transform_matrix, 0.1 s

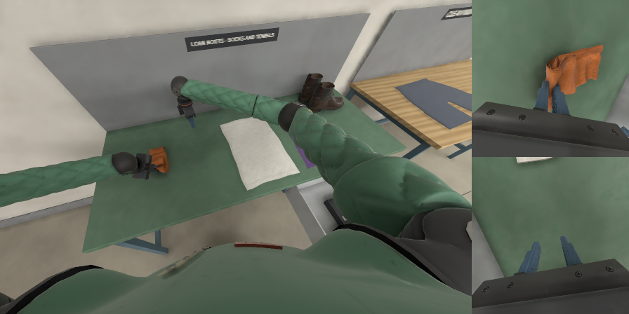R 820 142 321, 0 0 -100, -96 -29 0, 40. L 603 341 235, 43 -11 -89, 87 -21 45, 9. Base. Head -8 54. Camera 135 -3 916, 58 -9 -81, -14 -99 1
right matrix: 0.292 -0.956 -0.001 0.820 -0.956 -0.292 -0.002 0.142 0.001 0.002 -1.000 0.321; gripper: 0.040
left matrix: 0.236 0.870 0.434 0.603 0.972 -0.208 -0.111 0.341 -0.007 0.448 -0.894 0.235; gripper: 0.009
base: 0.000 0.000 0.000
head: -0.140 0.942

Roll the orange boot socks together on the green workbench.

right matrix: 0.292 -0.956 -0.001 0.821 -0.956 -0.292 -0.002 0.141 0.001 0.001 -1.000 0.321
left matrix: 0.132 0.971 0.198 0.616 0.991 -0.126 -0.042 0.343 -0.015 0.202 -0.979 0.256; gripper: 0.004
